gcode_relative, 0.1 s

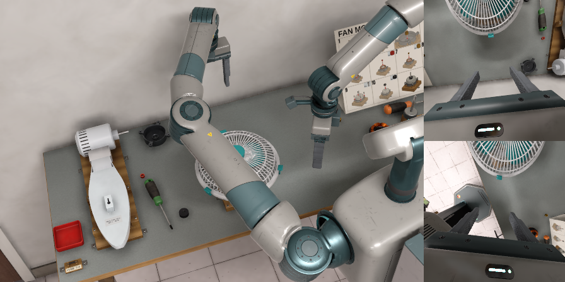R 360 -14 257, 0 1 -100, 75 -66 0, 90. L 754 114 258, 0 0 -100, 20 98 0, 90. Base. Camera -420 647 1502, 60 -26 -76, -48 -87 -8

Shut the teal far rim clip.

M2
